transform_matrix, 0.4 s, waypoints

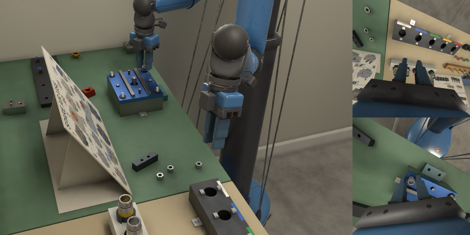R 244 -153 951, 0 0 -100, -49 87 0, 27. L 366 483 1104, 20 18 -96, -2 98 18, 24. Base. Camera 829 1117 1711, -41 -71 -58, -88 47 4
right matrix: -0.871 -0.491 0.002 0.244 -0.491 0.871 0.002 -0.153 -0.002 0.001 -1.000 0.951; gripper: 0.027
left matrix: -0.980 -0.019 0.196 0.366 0.017 0.984 0.180 0.483 -0.196 0.180 -0.964 1.104; gripper: 0.024
base: 0.000 0.000 0.000

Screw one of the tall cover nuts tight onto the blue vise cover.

right matrix: -0.129 -0.992 -0.001 0.244 -0.992 0.129 0.003 -0.153 -0.003 0.002 -1.000 0.951
left matrix: -0.980 -0.019 0.196 0.366 0.017 0.984 0.180 0.483 -0.196 0.180 -0.964 1.103
